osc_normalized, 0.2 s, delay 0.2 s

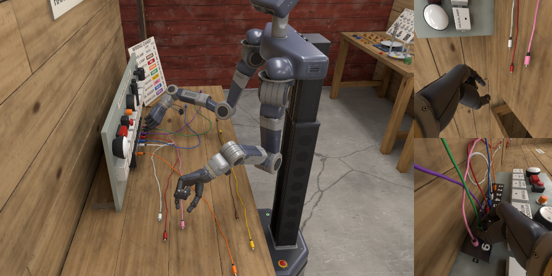R 619 -211 877, 76 1 -65, -2 100 0, 1, tips 16 35 124, 16 59 125, 7 45 63, -10 43 56, -22 42 51. L 421 487 971, 32 69 -64, -91 42 0, 13, tips 15 -27 124, 15 -67 125, 7 -44 74, -10 -40 66, -21 -39 60. Base. Camera 395 1304 1733, -5 -85 -52, -100 6 0

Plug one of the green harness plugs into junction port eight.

[0.000, 0.000, 0.000, 0.000, 0.000, 0.000, 0.90, 0.000, 0.000, 0.000, 0.000, 0.000, 0.000, 0.000, 0.000, 0.000, 0.000, 0.000, 0.000, 0.000, 0.000, 0.000, 0.000, 0.000, 0.000, 0.000, 0.000, 0.000, 0.71, 0.000, 0.000, 0.000, 0.000, 0.000, 0.000, 0.000, 0.000, 0.000, 0.000, 0.000, 0.000, 0.000, 0.000, 0.000, 0.000, 0.000, 0.000]
